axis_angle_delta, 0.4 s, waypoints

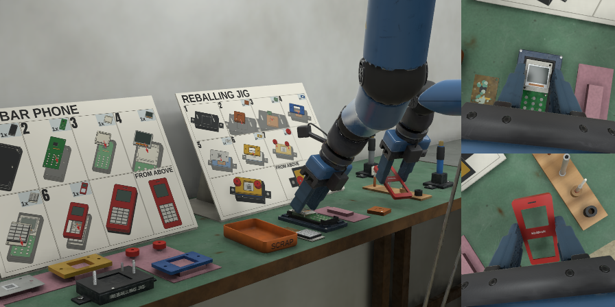R 517 -269 66, 48 -15 -87, -29 -96 0, 47. L 527 -6 38, 53 12 -84, 12 -99 -7, 38. Base. Camera -501 931 406, 80 -58 -18, -59 -81 0

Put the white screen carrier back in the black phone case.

right position: 0.0 0.0 0.0; rotation: 0.99 -0.12 0.08 0.1; gripper: 3.6
left position: 0.0 0.0 -0.3; rotation: -1.00 -0.07 0.00 3.9; gripper: 2.7
base: 0.0 0.0 0.0
